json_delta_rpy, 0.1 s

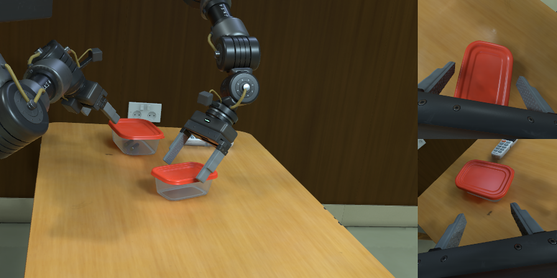R 262 181 113, 22 73 -64, 96 -29 0, 79. L 511 80 61, -36 -50 -79, -81 59 0, 110. Camera 825 -1073 474, -22 94 -28, 96 26 11

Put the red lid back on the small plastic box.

{"left": {"position": {"x": 0.0, "y": 0.0, "z": 4.0}}}
